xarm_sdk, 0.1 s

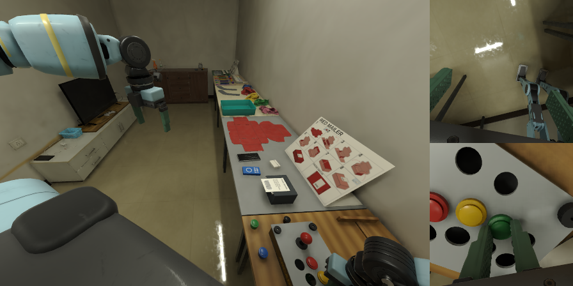R 344 -227 72, -12 3 -99, -24 -97 0, 22. L 420 425 412, 0 0 -100, 0 -100 0, 110. Base. Camera 128 40 649, 72 37 -59, 45 -89 0
right.set_servo_cartesian([343.6, -226.7, 71.7, -180.0, 7.1, -13.9])
right.set_gripper_position(171)
left.set_servo_cartesian([419.8, 424.7, 411.6, -179.9, -0.2, 0.1])
left.set_gripper_position(850)
base.move(0.0, 0.0, 0.0)

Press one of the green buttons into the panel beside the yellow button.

right.set_servo_cartesian([344.2, -227.5, 73.6, -180.0, 7.4, -13.9])
right.set_gripper_position(95)
left.set_servo_cartesian([419.6, 424.6, 411.2, -179.9, -0.2, 0.1])
